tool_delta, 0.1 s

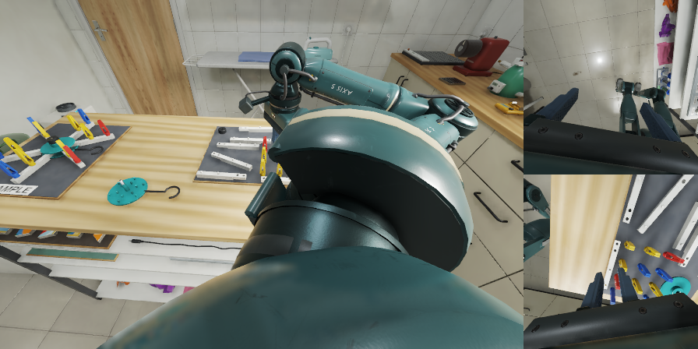R 47 321 412, -1 100 0, -40 0 91, 26. L -375 293 -257, 0 100 0, 43 0 90, 110. Base. Head -65 45. Camera 458, 0 70 71, 100 0 0

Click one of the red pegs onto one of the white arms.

R456505523499500537500 L500500500 B500500500
